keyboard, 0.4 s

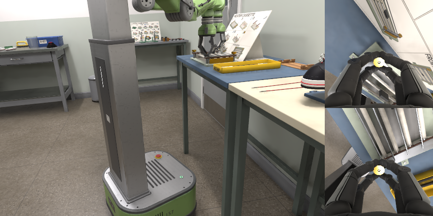R 232 167 1263, 0 100 0, 97 0 -26, 0, tips 19 -6 147, 18 8 147, -18 7 148, -18 -7 148. L 345 168 1516, 1 100 0, 85 -1 -53, 0, tips 19 7 146, 18 -5 146, -18 -6 145, -18 6 145. Base. Camera 1055, -2 35 94, 100 6 0

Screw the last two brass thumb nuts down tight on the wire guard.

R> e25 thumb 0 9 -4 index 0 -14 -6 middle 0 -13 -7 ring 0 13 -7 L> d1 e25 thumb 0 -4 -2 index 0 5 -3 middle 0 6 -3 ring 0 -6 -4
